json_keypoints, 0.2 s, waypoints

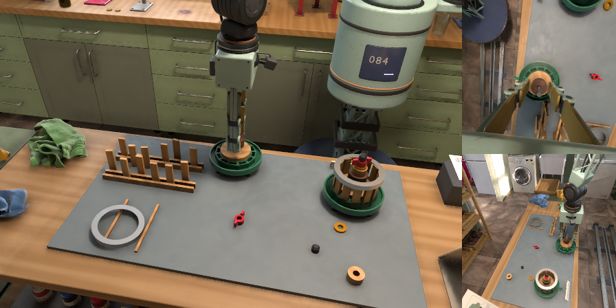R 569 -409 105, 0 0 -100, 100 0 0, 56. Camera 1368 -293 687, -77 -12 -62, -17 99 1
{"arm": {"points": [569.2, -409.3, 225.3, 531.2, -409.1, 105.4, 607.0, -409.4, 105.3]}}

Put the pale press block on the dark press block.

{"arm": {"points": [569.1, -409.3, 235.3, 531.2, -409.2, 115.3, 606.9, -409.4, 115.3]}}
